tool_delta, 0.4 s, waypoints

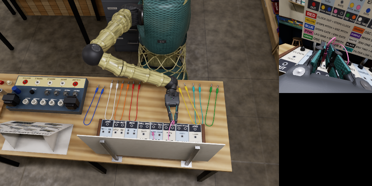R 105 1167 439, 1 4 -100, -100 1 -1, 12. Base. Camera 2160, -6 88 46, 100 7 0

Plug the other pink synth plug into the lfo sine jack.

R474500501500502500488
